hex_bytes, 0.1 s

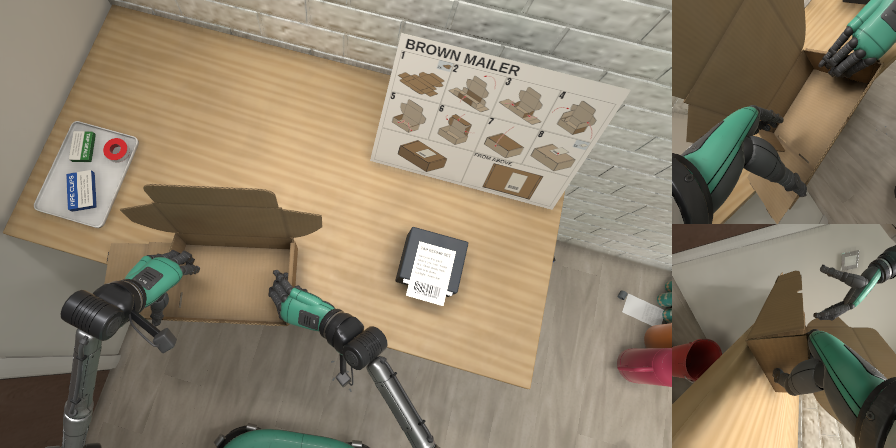R -84 987 123, -16 72 67, -98 -21 -1, 9, tips 21 42 122, 21 63 124, 5 68 124, -13 67 122, -28 89 109. L -300 896 101, -9 98 -15, -46 -18 -87, 96, tips 15 12 123, 21 -106 124, 4 -106 126, -12 -106 122, -28 -102 104. Base. Camera 1874, 0 97 25, 100 0 0

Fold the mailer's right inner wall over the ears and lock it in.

800800800800800800FFF80080080080080080080080080080080080080080080083A81280275F839725000800800800800800800800800800800800800800800800800800800
